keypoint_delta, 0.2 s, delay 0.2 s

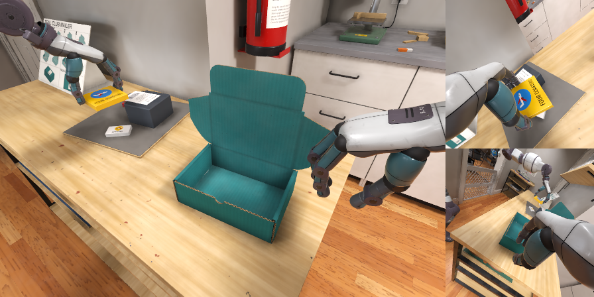R 178 285 246, -13 99 7, -87 -14 47, 30, tips 21 33 153, 30 83 154, 6 83 154. L -381 287 657, -2 100 1, -66 0 -75, 95, tips 22 -2 153, 30 -117 155, 6 -117 155. Base. Camera 441, -2 62 79, 100 3 0

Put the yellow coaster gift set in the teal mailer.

R500500500496499502504501498t500500500i500501500m500499500 L579501412486499544515500456t500481501i500512501m500508500 B500500500
